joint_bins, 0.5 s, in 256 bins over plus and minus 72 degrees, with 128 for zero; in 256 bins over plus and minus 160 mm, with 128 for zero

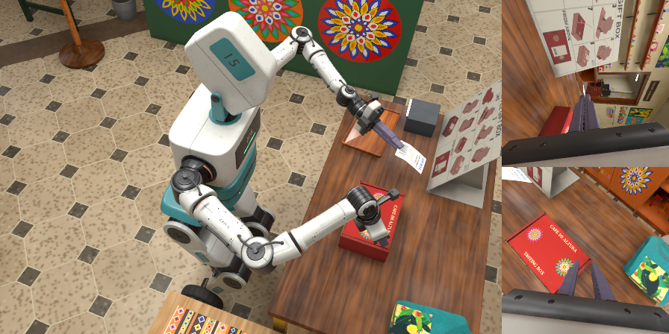R joints 90 29 -72 78 -98 84 11, 620 -115 979, 33 24 -91, 59 -81 0, 30. L joints 94 77 -106 117 3 -12 2, 599 247 1001, 86 -45 -22, 25 1 97, 0. Torso joints 292. Base. Camera 544 -918 2233, -25 57 -78, 93 37 -2

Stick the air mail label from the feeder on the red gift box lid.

128 128 128 128 128 128 128 59 126 97 134 145 137 80 131 0 128 128 128 128
